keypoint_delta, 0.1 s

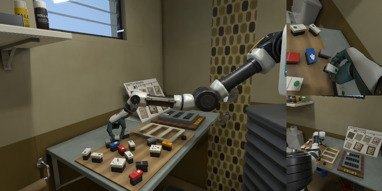R -148 351 804, -6 100 0, -100 -6 -4, 20, tips 15 28 125, 24 62 126, 6 64 125, -10 40 66, -22 39 59. Base. Camera 393, -1 18 98, 100 4 0

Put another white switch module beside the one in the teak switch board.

R500500500483500499517502501t502520494i498490497m500491497r500500497l501500497 B500500500
